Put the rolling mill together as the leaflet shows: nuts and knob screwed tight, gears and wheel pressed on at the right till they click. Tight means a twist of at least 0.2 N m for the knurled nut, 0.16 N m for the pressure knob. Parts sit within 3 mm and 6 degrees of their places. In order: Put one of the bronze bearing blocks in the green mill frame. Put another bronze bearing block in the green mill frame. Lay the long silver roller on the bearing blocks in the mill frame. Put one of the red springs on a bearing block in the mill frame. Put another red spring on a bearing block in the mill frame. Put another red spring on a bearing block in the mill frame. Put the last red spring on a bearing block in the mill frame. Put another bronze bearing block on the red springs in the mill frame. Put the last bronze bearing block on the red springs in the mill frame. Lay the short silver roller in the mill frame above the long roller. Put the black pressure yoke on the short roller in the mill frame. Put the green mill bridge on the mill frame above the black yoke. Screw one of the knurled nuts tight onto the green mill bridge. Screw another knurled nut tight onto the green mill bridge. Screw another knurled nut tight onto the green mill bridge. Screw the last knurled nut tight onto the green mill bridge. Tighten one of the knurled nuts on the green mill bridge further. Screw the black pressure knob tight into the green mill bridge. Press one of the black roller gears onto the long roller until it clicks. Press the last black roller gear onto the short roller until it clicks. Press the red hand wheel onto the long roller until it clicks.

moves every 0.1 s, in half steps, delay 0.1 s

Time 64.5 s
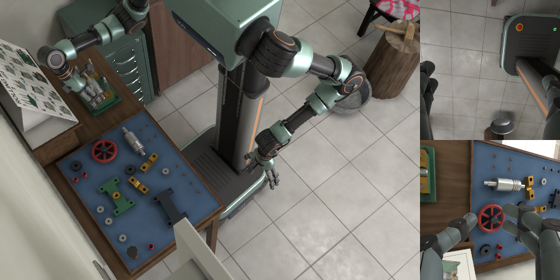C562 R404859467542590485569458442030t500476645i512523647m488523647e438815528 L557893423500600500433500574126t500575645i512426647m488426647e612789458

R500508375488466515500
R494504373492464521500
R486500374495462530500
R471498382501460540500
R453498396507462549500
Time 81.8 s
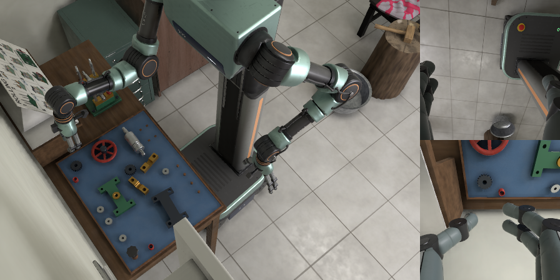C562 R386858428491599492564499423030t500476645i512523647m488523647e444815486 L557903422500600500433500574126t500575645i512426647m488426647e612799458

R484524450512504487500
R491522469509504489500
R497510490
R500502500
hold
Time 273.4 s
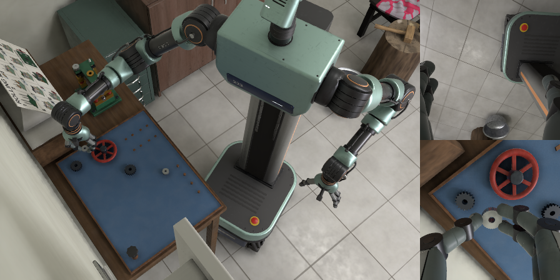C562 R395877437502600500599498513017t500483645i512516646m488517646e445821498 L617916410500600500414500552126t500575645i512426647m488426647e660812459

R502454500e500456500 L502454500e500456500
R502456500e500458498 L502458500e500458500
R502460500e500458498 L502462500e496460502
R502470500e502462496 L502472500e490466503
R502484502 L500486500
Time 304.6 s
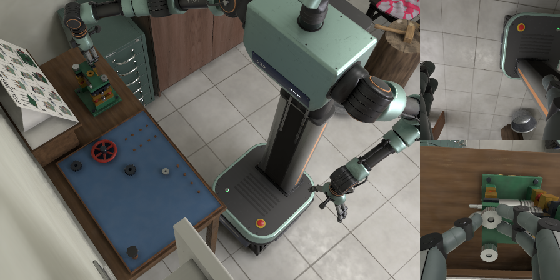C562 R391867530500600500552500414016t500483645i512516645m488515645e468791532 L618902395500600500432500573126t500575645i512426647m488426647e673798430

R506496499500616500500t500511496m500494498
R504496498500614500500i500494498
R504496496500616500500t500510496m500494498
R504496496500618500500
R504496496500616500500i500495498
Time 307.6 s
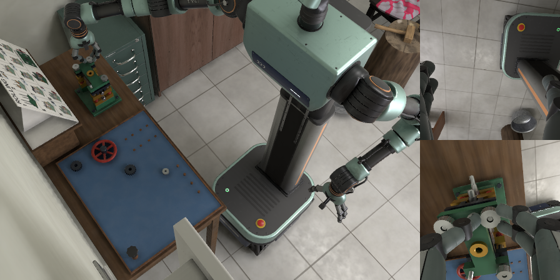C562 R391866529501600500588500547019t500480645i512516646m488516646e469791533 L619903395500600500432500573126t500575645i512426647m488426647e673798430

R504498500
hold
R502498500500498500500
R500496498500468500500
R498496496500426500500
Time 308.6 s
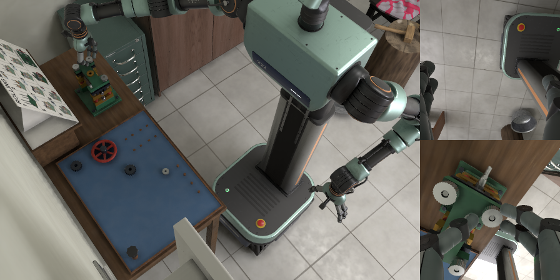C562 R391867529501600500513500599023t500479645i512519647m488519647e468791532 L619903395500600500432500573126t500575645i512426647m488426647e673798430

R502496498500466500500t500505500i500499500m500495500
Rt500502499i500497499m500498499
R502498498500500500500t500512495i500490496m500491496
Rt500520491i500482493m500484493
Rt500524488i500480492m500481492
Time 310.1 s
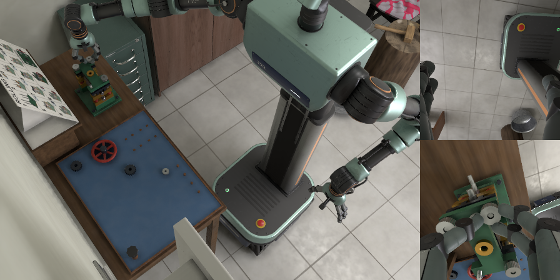C562 R391867528500600499594500534011t500484645i512517647m488507643e469791533 L619903394500600500432500573126t500575645i512426647m488426647e673798430

Rm500499499
Rt500512495i500488496m500499500
Rt500501500i500499500m500499500
Rt500499500i500501500m500501500
Rt500498500i500503500m500502500
Rt500497499i500504500m500504500
Rt500495499i500506499m500512501
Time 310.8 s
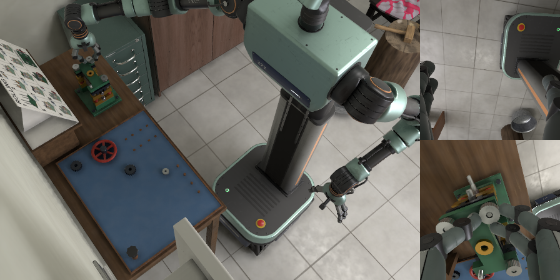C562 R391866528500600499594500534016t500480646i512519647m488507643e469791533 L619903394500600500432500573126t500575645i512426647m488426647e673798430

R501498508502500500500t500494499m500516502
Rt500494500i500502499m500517502
Rt500497501i500501500m500508502
Rt500501500
Rt500502501m500499501
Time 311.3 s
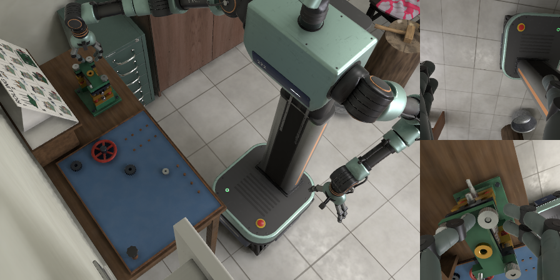C562 R391867530500600500594500533035t500473645i512524646m488525646e469791533 L619902395500600500432500573126t500575645i512426647m488426647e673798430

Rt500502500
R502490498t500498500i500502500m500502500
R502476498t500498500
R505462491500492500500
R514452469500474500500
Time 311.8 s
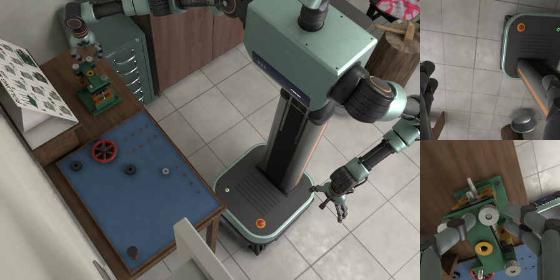C562 R391863529500600500594500534036t500473645i512526646m488526646e469789536 L619903395500600500432500573126t500575645i512426647m488426647e673798430

R525456442500450500500
R538462416500426500500
R548474397498410500500
R555484391498404498500
R558496394498402498500
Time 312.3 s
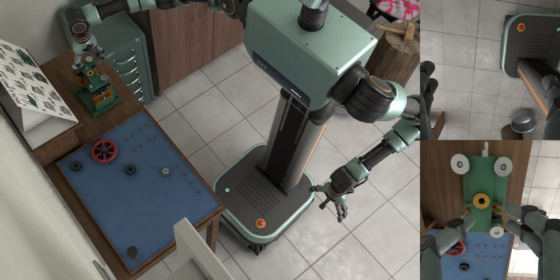C562 R398855512500600500565500576037t500473645i512526646m488527646e472789540 L619903395500600500432500573126t500575645i512426647m488426647e673798430

R558502398500404500500
R562508396498400500500
R564512401498402500500
R570518401500400500500
R569522405500404500500
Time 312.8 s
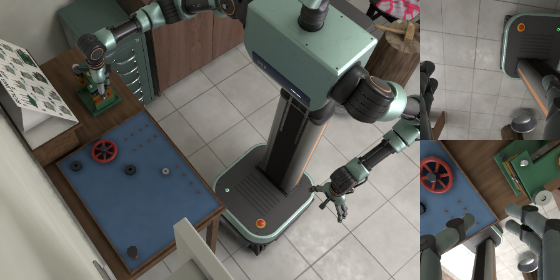C562 R416857482500600500471500596037t500473645i512526646m488527646e479805530 L619903394500600500432500573126t500575645i512426647m488426647e673798430

R571526407500404498500
R575530408498400498500
R577534410498400500500
R578540412500402500500
R580542416500404500500
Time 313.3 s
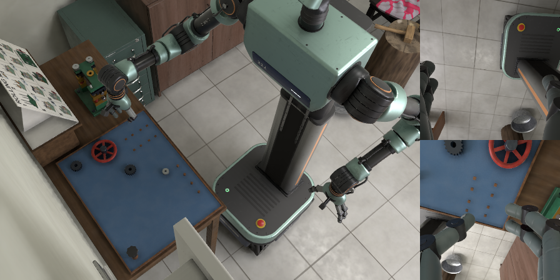C562 R435865457500600500407500536037t500473645i512526646m488527646e493822509 L619903394500600500432500573126t500575645i512426647m488426647e673798430

R582546419500404500500
R583552423500406500500
R583556427500408500500
R580560433498412500500
R577564440498420500500
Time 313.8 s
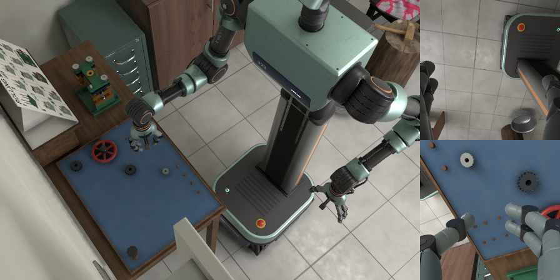C562 R455877438500600500408501460037t500473645i512526646m488527646e512829492 L619903394500600500432500573126t500575645i512426647m488426647e673798430

R563560455500434500500
R541552472500458500500
R524536485498476500500
R511518495
hold
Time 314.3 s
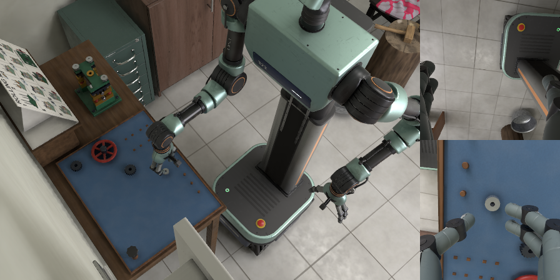C562 R470892427501600500440501420037t500473645i512526646m488527646e526830482 L619903394500600500432500573126t500575645i512426647m488426647e673798430

hold
hold
hold
hold
R496500504
hold
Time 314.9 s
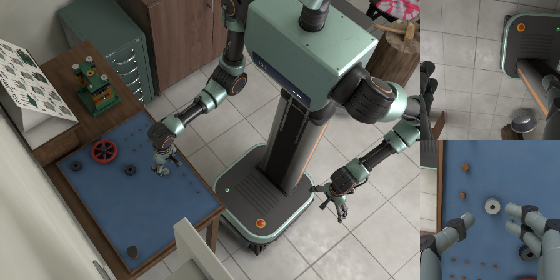C562 R469893427501600500440500420037t500473645i512526646m488527646e526830483 L619903394500600500432500573126t500575645i512426647m488426647e673798430

hold
hold
R498516500500500502500
R498534500
R498544500
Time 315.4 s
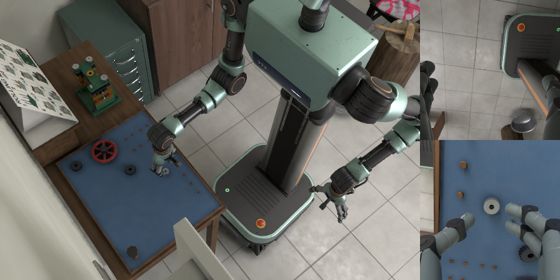C562 R469895427500600500440500420037t500473645i512526646m488527646e525830482 L619903394500600500432500573126t500575645i512426647m488426647e673798430

R498542500
R500534502500500500500
R502524502
hold
hold
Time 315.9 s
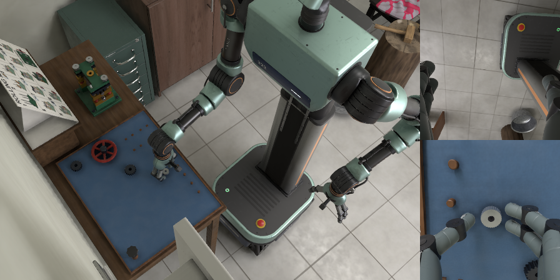C562 R469905427500600500440500420037t500473645i512526646m488527646e523829482 L619903394500600500432500573126t500575645i512426647m488426647e673798430

hold
R500500502t500504500i500496500m500496500
Rt500505500i500490500m500490500
Rt500505500i500495500m500490500
Rt500505500i500495500m500495500
Rt500505500i500496500m500497500
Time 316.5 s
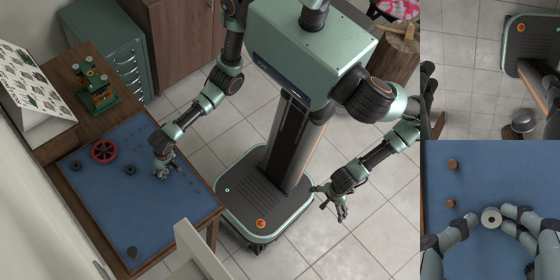C562 R468905427500600500440500420026t500477645i512520647m488520647e523829482 L619903394500600500432500573126t500575645i512426647m488426647e673798430

Rt500501500i500499500m500499500
Rt500505499i500495499m500495499
Rt500509496i500492497m500492497
Rt500510496m500491497
Rt500509497i500493498
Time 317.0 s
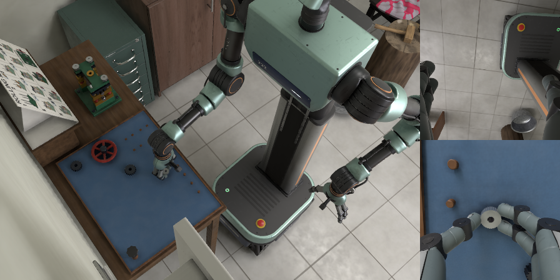C562 R468905427500600500440500420017t500482645i512516646m488516646e523829482 L619903394500600500432500573126t500575645i512426647m488426647e673798430

hold
hold
R500484500
R500466502m500493498
R493442509500492500500t500508497i500494498
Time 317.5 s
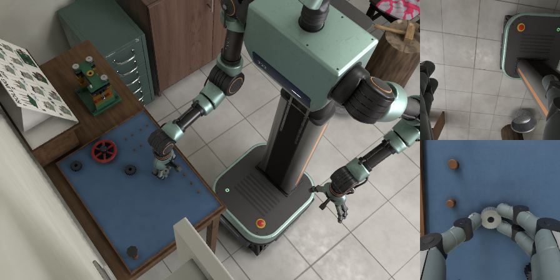C562 R468903427500600500440500420017t500482645i512516646m488515646e524829482 L619903394500600500432500573126t500575645i512426647m488426647e673798430

R479422522500480500500
R461412540500464500500t500507497i500495498m500494498
R445414556500450498500t500507498
R432426567500438498500t500506498
R425436572500432498500t500507498
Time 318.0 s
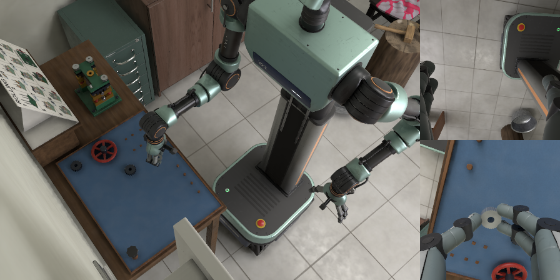C562 R459882436500600500467500406017t500482645i512516646m488515646e515830492 L619903394500600500432500573126t500575645i512426647m488426647e673798430

R421442578502428500500
R423450578502428500500
R421454580500426498500
R418458581500424498500
R416462583500422498500
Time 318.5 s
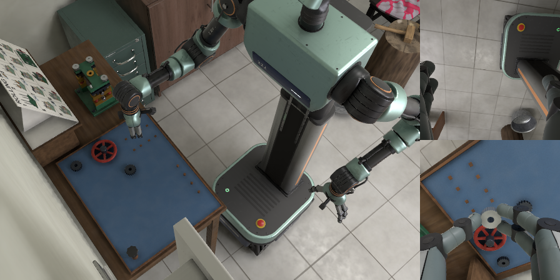C562 R438868457501600501533500406017t500482645i512516646m488515646e492821513 L619903394500600500432500573126t500575645i512426647m488426647e673798430

R418466583500422498500
R416466583498420500500
R418470581498420500500
R416474583500420500500
R418478581500422500500
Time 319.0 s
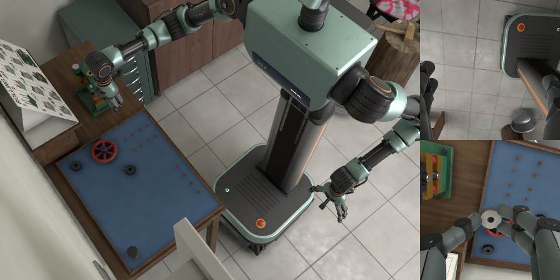C562 R415860479502600501588499452017t500482645i512516646m488515646e477805526 L619903394500600500432500573126t500575645i512426647m488426647e673798430

R420486582500422500500t500506498i500496499m500495499
R425494574500428500500
R448508554500448500500
R468518533500466502500
R488514513502484502500
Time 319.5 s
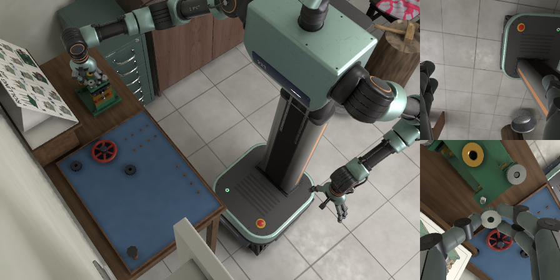C562 R397859497503600501600497506017t500482645i512516646m488515647e470798525 L619903394500600500432500573126t500575645i512426647m488426647e673798430

Rt500505498i500496499
Rm500495498
R504498500500500500500
R502498500i500497499
hold
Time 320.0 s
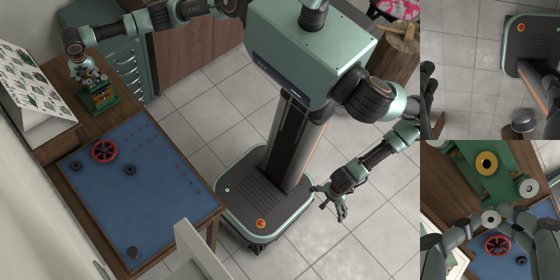C562 R396861498502600502599498514017t500481645i512516646m488515646e469798524 L619903394500600500432500573126t500575645i512426647m488426647e673798430

Rt500506498i500496499
R502498498498500500500
R502500498
R502506498
R502512498500502500500
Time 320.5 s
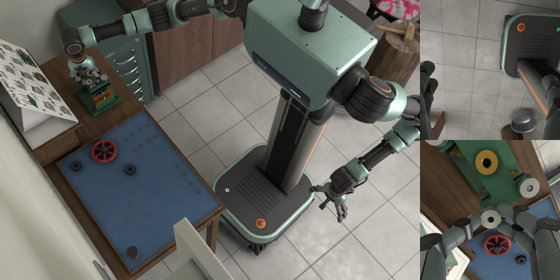C562 R395861498502600501599498514017t500482645i512516646m488515646e469799523 L619903394500600500432500573126t500575645i512426647m488426647e673798430

R502510500500516500500
R502508500500534500500
R502508500500560500500
R502506500500582500500
R502504500500598500500
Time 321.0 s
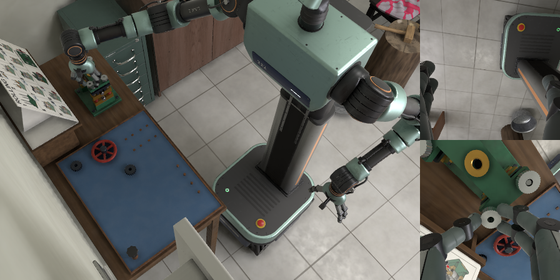C562 R395865498503600500598497480017t500482645i512516646m488515646e469799522 L619903394500600500432500573126t500575645i512426647m488426647e673798430

R502504500500606500500
R502502500500614500500
R502498500500614500500
R502498500500614500500
R502500500500616500500
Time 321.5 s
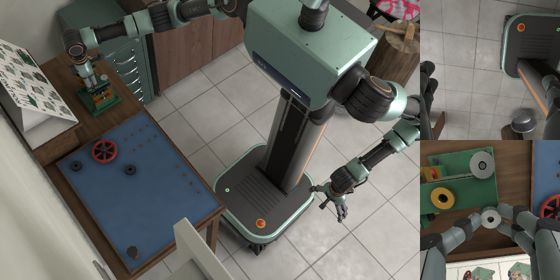C562 R396866499501600498536497407017t500482645i512516646m488515646e470799524 L619903395500600500432500573126t500575645i512426647m488426647e673798430

R502500500500616500500
R502498500500614500500
R502498500500616500500
R502500498500616500500
R502500498500614500500
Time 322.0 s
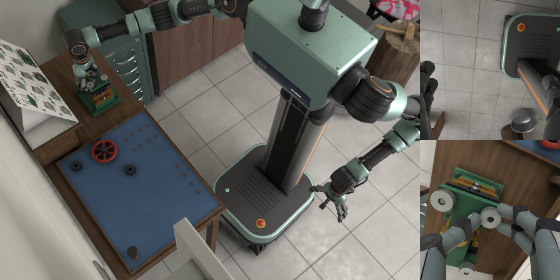C562 R396866499499600498444497417017t500481645i512516646m488515646e471799525 L619903395500600500432500573126t500575645i512426647m488426647e673798430

R502498498500616500500
R502498498500616500500
R502500498500616500500
R502500498500614500500
R500498498500614500500
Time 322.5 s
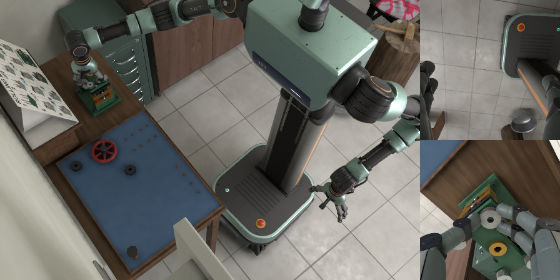C562 R396866499498600500402498519017t500481645i512516646m488515646e472800525 L619903394500600500432500573126t500575645i512426647m488426647e673798430

R500498498500616500500
R500498498500616500500
R500500498500618500500
R500500498500618500500
R500498498500618500500
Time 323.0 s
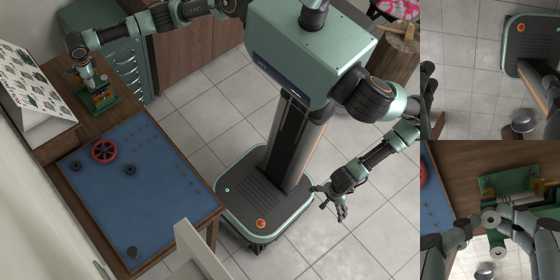C562 R396866498499600502460498592017t500481645i512516646m488515646e471800524 L619903394500600500432500573126t500575645i512426647m488426647e673798430

R500498498500622500500
R500500498500620500500
R500500500500622500500
R500498500500606500500
R500498500500562500500
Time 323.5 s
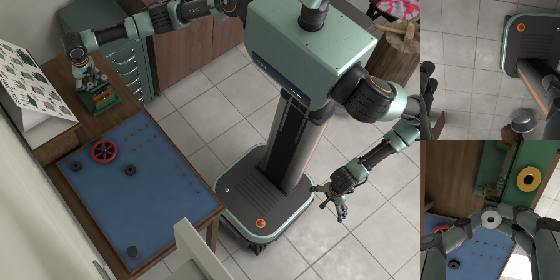C562 R396866498501600502564498577017t500482645i512516647m488515646e470800522 L619903394500600500432500573126t500575645i512426647m488426647e673798430

R500498498500520500500
hold
hold
Rt500503499i500497499m500496499
Rt500501500i500499500m500499500
Rt500499500i500501500m500501500
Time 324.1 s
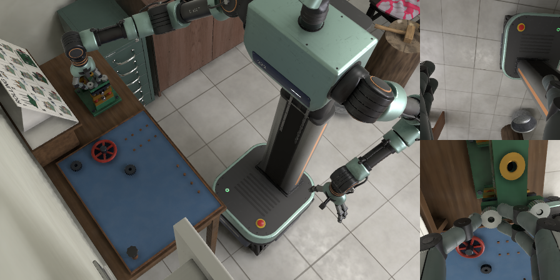C562 R396866498502600501583498556018t500482645i512517647m488516647e470800521 L619903395500600500432500573126t500575645i512426647m488426647e673798430

R502500500t500497500i500502500m500502500
R502500500t500496500i500504500m500503500
Rt500496500m500503500
Rt500499500i500503500
Rt500499500i500502500m500503500
R502496500500486500500
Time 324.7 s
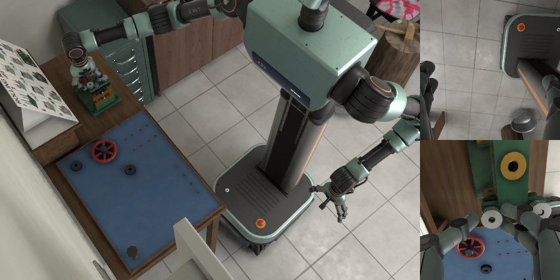C562 R396866498502600501583498556026t500478645i512522647m488520647e470800521 L619903394500600500432500573126t500575645i512426647m488426647e673798430

R502496500498444502500m500502500
R502496500496406504500
R502496500498392502500t500499500
R504496500498388502500
R504498498498386500500
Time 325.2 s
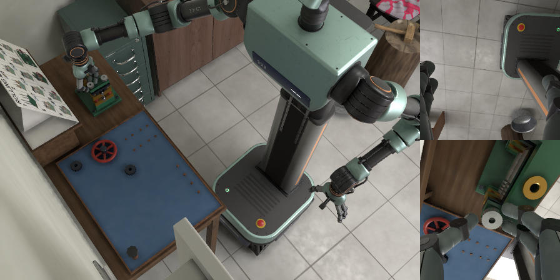C562 R395866498500600500529500596028t500477645i512522647m488522647e470800523 L619903394500600500432500573126t500575645i512426647m488426647e673798430

R504498500500386500500
R502498500500386502500
R504498500500388502500
R504498500500388500500
R504498502500388500500
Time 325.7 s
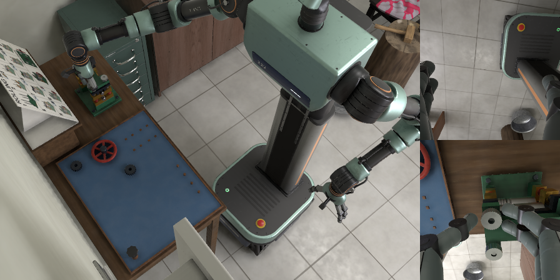C562 R396866498500600500432500573029t500476645i512522647m488522647e471800524 L619903394500600500432500573126t500575645i512426647m488426647e673798430

R502498502500388500500
R502498500500388500500
R502498500500388500500
R502498500500386502500
R502496502500386502500
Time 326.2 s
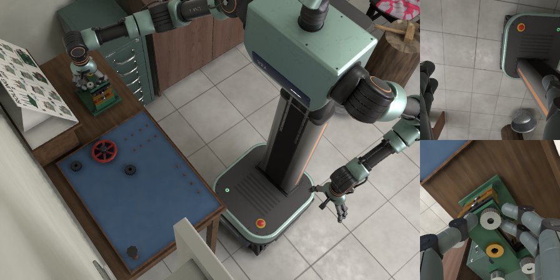C562 R396866498500600500405500468029t500476645i512522647m488522647e471800524 L619903394500600500432500573126t500575645i512426647m488426647e673798430

R502496502500390500500
R500498502500388500500
R500498500500386500500
R500498500500388500500
R500498500500386500500
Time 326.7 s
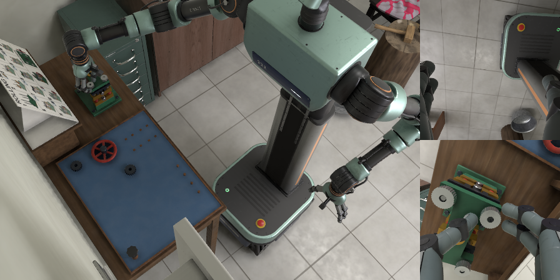C562 R396866499500600500469500405029t500476645i512522647m488522647e471800524 L619903394500600500432500573126t500575645i512426647m488426647e673798430

R502498500500388500500
R502498500500388500500
R502498500500388500500
R500498498500388502500
R500498498500388502500
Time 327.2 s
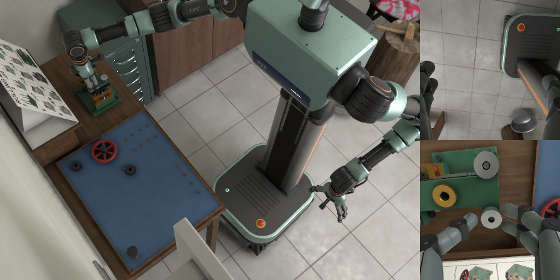C562 R395866499500600500566500425029t500476645i512522647m488522647e470800523 L619903394500600500432500573126t500575645i512426647m488426647e673798430

R502498498500386500500t500504500i500494500m500495500
R502496498500386500500
R502496498500398500500t500504501m500495500
R502498500500442500500t500499500i500498499m500499499
Rt500504499i500495498m500497499
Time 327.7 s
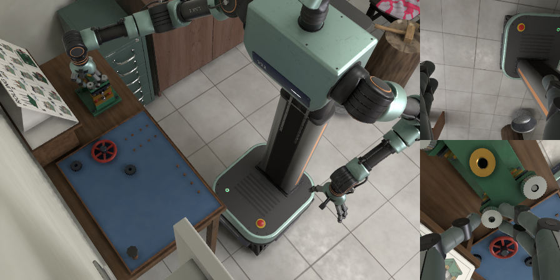C562 R395866498500600500599500511021t500480646i512518647m488518647e470800523 L619903394500600500432500573126t500575645i512426647m488426647e673798430

Rt500508497i500492497m500494498
Rt500511495i500490496m500491497
R500496500500514500500
R500496500500556500500t500510497i500490497m500491497
R502496500500596500500
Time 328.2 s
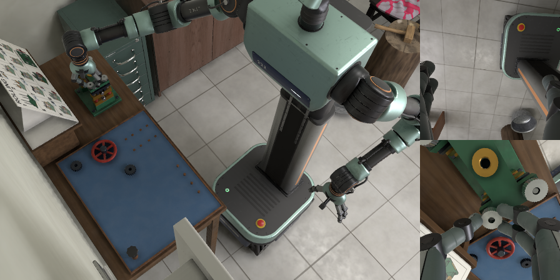C562 R395866498501600500600499497016t500483644i512516646m488516646e470800523 L619903394500600500432500573126t500575645i512426647m488426647e673798430

R502496500500614502500t500511497i500489497m500490497
R502496500500616500500t500510496i500490497m500491497
R502498500500618500500t500509497i500491497m500493498
R502498500500616500500t500506498i500493498m500495499
R502496500500616500500t500505498i500494498
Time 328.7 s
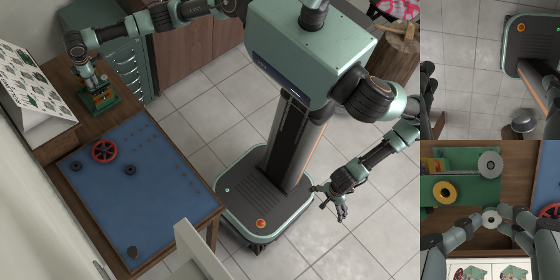C562 R396866499500600499547500412016t500482645i512516646m488516646e471800524 L619903395500600500432500573126t500575645i512426647m488426647e673798430

R502498500500616500500t500504498i500495498m500496499
R502498500500616500500i500496499m500497499
R502498500500618500500t500504499
R502498498500618498500
R502498498500616498500t500506498
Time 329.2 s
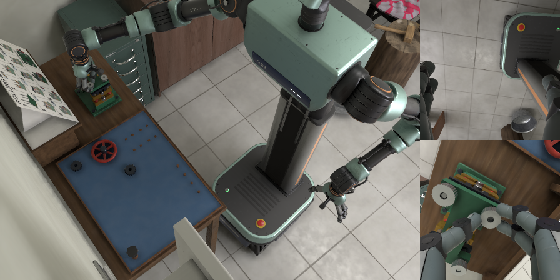C562 R396866499500600500445500417017t500481645i512516647m488515646e471800524 L619903394500600500432500573126t500575645i512426647m488426647e673798430

R502498498500614500500i500495499m500496499
R504498498500618500500t500506498i500496499m500497499
R502498498500618500500
R502498498500618500500t500505499
R502498496500616500500i500497499
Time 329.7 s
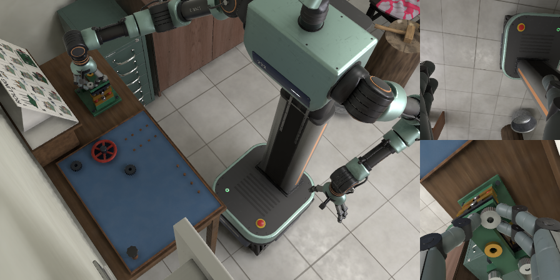C562 R396866498500600500400500507017t500481645i512515647m488515646e471800524 L619903395500600500432500573126t500575645i512426647m488426647e673798430

R502498496500616500500t500504499m500498499
R500498496500614500500
R500498498500616500500t500503499
R500498498500616500500i500498499
R500498498500616500500
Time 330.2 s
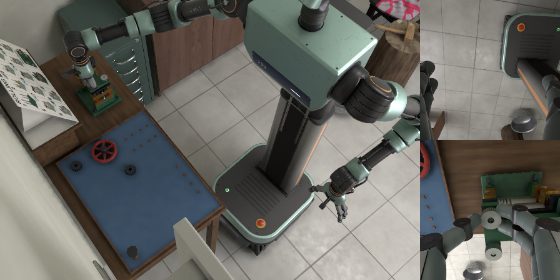C562 R396866498500600500458500591018t500481645i512516647m488516646e471800524 L619903394500600500432500573126t500575645i512426647m488426647e673798430

R500498498500616500500t500502499m500498499
R500498498500614500500t500501500i500499500m500499500
R500498500500598500500t500499500i500501500m500501500
R502498498500522500500t500497500i500502500m500502500
R504498498500436500500t500496500i500504500m500503500
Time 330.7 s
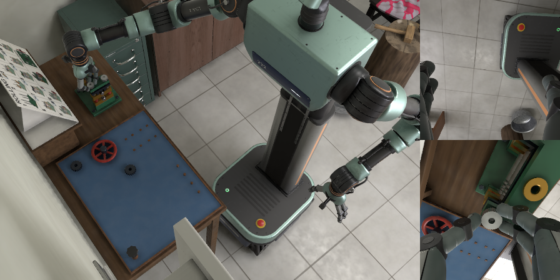C562 R395866498500600500534500594021t500480645i512517647m488519647e471800523 L619903395500600500432500573126t500575645i512426647m488426647e673798430

R504498498500396500500t500496500i500504500m500503500
R504498500500384500500
R502498502500382500500t500499500
R504498502500386500500i500502500m500501500
R504498500500386500500
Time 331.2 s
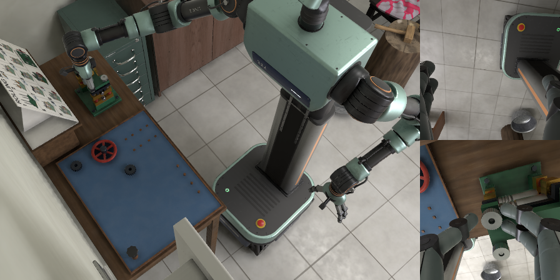C562 R396866498500600500437500578028t500477645i512521647m488522647e471800523 L619903394500600500432500573126t500575645i512426647m488426647e673798430

R504498502500386502500
R502496502500384502500
R502496502500384500500
R502498500500386500500
R502498500500386500500
